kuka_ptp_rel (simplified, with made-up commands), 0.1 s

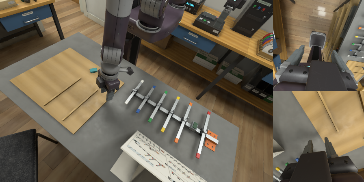R joints 83 46 0 122 -27 7 56, 97 -561 82, -4 -13 -99, -93 37 -1, 42. L joints -29 13 -5 118 0 55 29, 349 25 321, 0 0 -100, 0 -100 0, 94. Torso joints 800. Base. Camera 323 -799 593, -20 54 -81, 82 55 16

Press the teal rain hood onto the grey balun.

R: PTP_REL {A1 4.02, A2 0.17, A3 -0.54, A4 0.75, A5 4.13, A6 -0.04, A7 -6.27}
